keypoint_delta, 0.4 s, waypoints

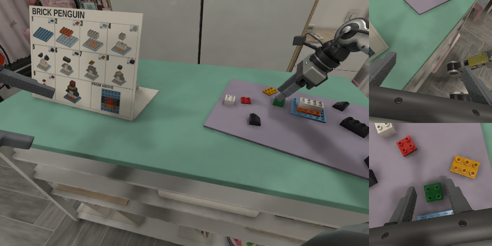R 317 302 485, -42 88 21, 46 0 89, 49. L -241 173 219, 75 62 24, 25 7 -97, 110. Base. Camera 354, 0 67 75, 100 0 0

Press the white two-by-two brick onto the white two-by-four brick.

R426475507497498492488498497 L500500500 B500500500
